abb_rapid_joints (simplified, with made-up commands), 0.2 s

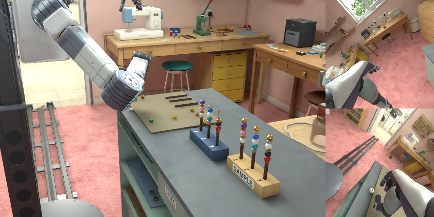R joints 36 45 -64 120 66 -60 -26, 371 -65 53, 1 0 -100, 6 100 0, 15, tips 17 26 106, 17 68 107, 6 44 74, -10 40 66, -21 39 59. L joints 80 73 -51 117 69 -96 52, 500 375 385, 0 0 -100, -96 -29 0, 96, tips 15 12 123, 21 -106 124, 4 -106 125, -13 -107 122, -28 -104 102. Torso joints 760. Base. Camera -22 -1452 591, 33 87 -37, 93 -36 0
T_ROB_R: MoveAbsJ [36.0,44.9,-63.7,119.7,66.2,-59.5,-25.5], v10, fine, tool0;
T_ROB_R: g_MoveTo 14.6;
T_ROB_R: Set_thumb [17.4,26.1,106.4];
T_ROB_R: Set_index [17.5,67.6,107.3];
T_ROB_R: Set_middle [6.4,43.8,74.0];
T_ROB_R: Set_ring [-9.8,39.9,66.1];
T_ROB_R: Set_little [-21.5,39.3,59.3];
T_ROB_L: MoveAbsJ [79.6,73.5,-51.2,117.0,68.9,-96.3,52.3], v10, fine, tool0;
T_ROB_L: g_MoveTo 96.0;
T_ROB_L: Set_thumb [15.0,12.0,123.1];
T_ROB_L: Set_index [21.1,-105.7,124.2];
T_ROB_L: Set_middle [4.0,-106.2,125.3];
T_ROB_L: Set_ring [-12.6,-106.9,121.5];
T_ROB_L: Set_little [-28.2,-104.4,102.2];
Set_torso [759.6];
Set_base [0.0,0.0,0.0];

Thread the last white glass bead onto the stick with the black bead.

T_ROB_R: MoveAbsJ [34.4,42.6,-65.6,116.2,65.0,-57.4,-29.0], v150, fine, tool0;
T_ROB_R: g_MoveTo 14.8;
T_ROB_R: Set_thumb [17.3,25.3,106.4];
T_ROB_R: Set_index [17.4,67.2,107.1];
T_ROB_R: Set_middle [6.4,43.8,74.1];
T_ROB_R: Set_ring [-9.8,40.0,66.2];
T_ROB_R: Set_little [-20.8,39.3,58.9];
Set_base [0.0,0.1,0.0];
